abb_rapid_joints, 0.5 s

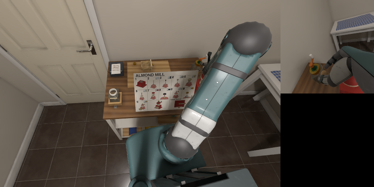R joints 44 35 116 -25 81, 532 -410 1079, 84 2 -55, -15 -96 -25, 15, tips 16 25 125, 15 65 125, 7 45 64. Torso joints 766. Base. Head -12 58. Camera 7 159 1702, 51 -10 -85, -20 -98 0
MoveAbsJ [44.2,35.4,116.0,-25.4,80.6], vmax, fine, tool0;
g_MoveTo 15.0;
Set_thumb [15.8,24.9,124.5];
Set_index [15.3,65.2,125.0];
Set_middle [6.6,44.6,63.7];
Set_torso [765.6];
Set_base [0.0,0.0,0.0];
Set_head [-11.6,58.4];

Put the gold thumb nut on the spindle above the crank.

MoveAbsJ [44.2,35.4,116.0,-25.3,80.6], vmax, fine, tool0;
g_MoveTo 22.4;
Set_thumb [15.8,20.9,124.5];
Set_index [15.3,71.8,125.0];
Set_middle [6.6,43.7,72.7];
Set_head [-11.4,58.4];
